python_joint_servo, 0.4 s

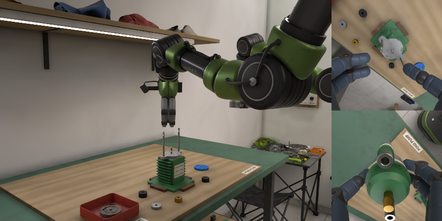R joints 13 18 102 -18 -84 -155, 593 -372 249, 0 0 -100, -75 66 0, 49, tips 0 -33 145, 12 33 146, -12 33 146. L joints -15 24 86 23 -74 147, 637 27 209, 2 -2 -100, 65 -76 3, 47, tips 0 33 129, 12 -32 131, -12 -32 131. Torso joints 760. Base. Camera 60 715 366, 64 -76 -12, -76 -65 0
right.servo_j([0.222, 0.312, 1.781, -0.316, -1.458, -2.710])
right.gripper.move(0.049)
right.move_thumb(0.000, -0.033, 0.145)
right.move_index(0.012, 0.033, 0.146)
right.move_middle(-0.012, 0.033, 0.146)
left.servo_j([-0.263, 0.411, 1.499, 0.395, -1.292, 2.559])
left.gripper.move(0.047)
left.move_thumb(0.000, 0.033, 0.129)
left.move_index(0.012, -0.032, 0.131)
left.move_middle(-0.012, -0.032, 0.131)
torso.move(0.760)
base.move(0.000, 0.000, 0.000)

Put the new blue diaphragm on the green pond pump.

right.servo_j([0.223, 0.312, 1.783, -0.315, -1.460, -2.711])
right.gripper.move(0.034)
right.move_thumb(0.000, -0.012, 0.139)
right.move_index(0.012, 0.015, 0.141)
right.move_middle(-0.012, 0.016, 0.142)
left.servo_j([-0.472, 0.566, 1.249, 0.304, -1.147, 2.684])
left.gripper.move(0.048)
